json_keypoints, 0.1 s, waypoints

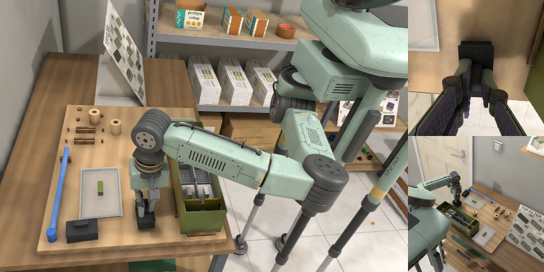R 664 218 87, 0 0 -100, -100 -8 0, 11. Base. Camera 730 754 779, -24 -74 -63, -97 18 16
{"arm": {"points": [664.1, 217.7, 206.6, 679.8, 218.9, 86.6, 648.7, 216.3, 86.6]}, "base": [0.0, 0.0, 0.000]}

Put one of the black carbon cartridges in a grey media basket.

{"arm": {"points": [652.2, 209.7, 266.2, 662.2, 210.4, 146.2, 642.3, 208.7, 146.2]}, "base": [-0.2, -0.1, 0.000]}
